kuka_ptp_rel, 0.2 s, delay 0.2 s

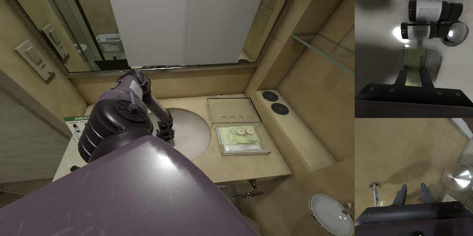R joints -46 37 -38 133 66 -24 -92, 297 -255 887, 77 -28 -58, -61 -4 -79, 36. L joints 47 64 -117 72 -27 0 5, 258 477 635, -9 -1 -100, 99 -14 -9, 31. Torso joints 790. Base. Head 57 52. Camera 93 65 1494, 33 51 -79, 84 -55 0

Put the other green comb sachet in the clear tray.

L: PTP_REL {A1 0.01, A2 -0.43, A3 0.01, A4 -0.69, A5 -0.40, A6 0.66, A7 0.06}
L: GRIP(28.0)
